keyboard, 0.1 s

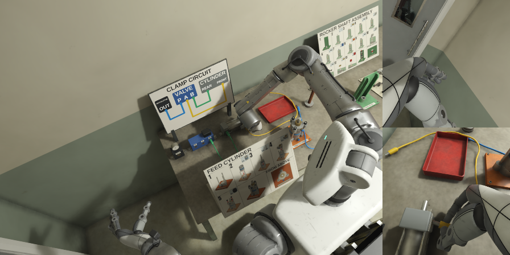R 117 1134 739, -48 83 29, 88 43 23, 0, tips 18 39 122, 19 62 123, 7 49 67, -11 47 60. L -340 759 211, -22 32 92, 97 -1 23, 104, tips 9 10 133, 25 -112 135, 6 -113 135, -11 -113 131. Base. Camera 1990, -14 82 56, 99 17 0

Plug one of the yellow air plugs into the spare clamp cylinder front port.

R> w1 thumb 0 3 -1 index 1 -2 -2
